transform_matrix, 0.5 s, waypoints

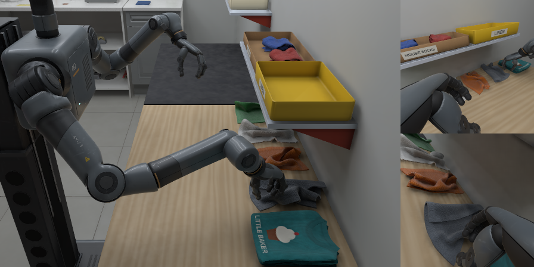R 688 -205 60, 4 2 -100, 87 49 4, 30, tips 17 23 124, 26 70 125, 6 70 124, -15 70 121. L 458 259 263, -10 -48 -87, -98 19 1, 46, tips 17 -15 124, 26 -78 125, 6 -78 125, -15 -79 121. Base. Camera 477 -1061 782, 1 86 -51, 100 -1 0
right matrix: -0.490 0.871 0.036 0.688 0.871 0.490 0.017 -0.205 -0.003 0.040 -0.999 0.060; gripper: 0.030; thumb: 0.017 0.023 0.124; index: 0.026 0.070 0.125; middle: 0.006 0.070 0.124; ring: -0.015 0.070 0.121
left matrix: -0.165 -0.981 -0.105 0.458 -0.853 0.195 -0.484 0.259 0.496 0.010 -0.868 0.263; gripper: 0.046; thumb: 0.017 -0.015 0.124; index: 0.026 -0.078 0.125; middle: 0.006 -0.078 0.125; ring: -0.015 -0.079 0.121
base: 0.000 0.000 0.000

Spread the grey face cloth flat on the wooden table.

right matrix: -0.488 0.872 0.041 0.694 0.873 0.488 0.013 -0.201 -0.009 0.042 -0.999 0.036; gripper: 0.028; thumb: 0.017 0.025 0.124; index: 0.026 0.068 0.125; middle: 0.006 0.068 0.124; ring: -0.015 0.069 0.121
left matrix: -0.147 -0.981 -0.130 0.455 -0.764 0.196 -0.614 0.244 0.628 0.009 -0.778 0.234; gripper: 0.051; thumb: 0.017 -0.013 0.124; index: 0.026 -0.080 0.125; middle: 0.006 -0.080 0.125; ring: -0.015 -0.081 0.121
